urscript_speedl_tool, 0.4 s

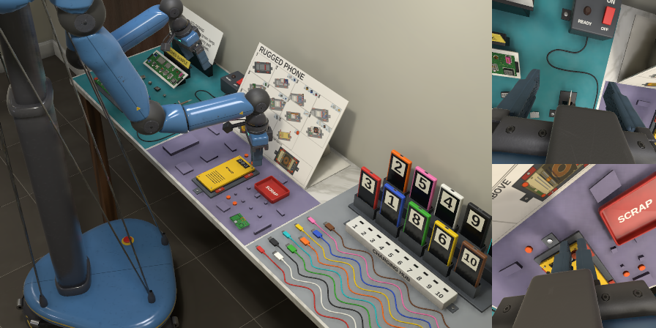R 31 1383 1655, 0 100 0, 23 0 -97, 12. L -167 1267 2048, 32 94 12, 60 -11 -79, 94. Base. Camera 2235, 0 65 76, 100 0 0

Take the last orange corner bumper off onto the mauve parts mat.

speedl(in_tool([0.074, -0.016, 0.029, 0.00, 0.00, -0.67]), a=5) # right
rq_move(255) # right
speedl(in_tool([0.000, 0.000, 0.000, 0.00, 0.00, 0.00]), a=5) # left
rq_move(0) # left
set_base([0.000, 0.000, 0.000])
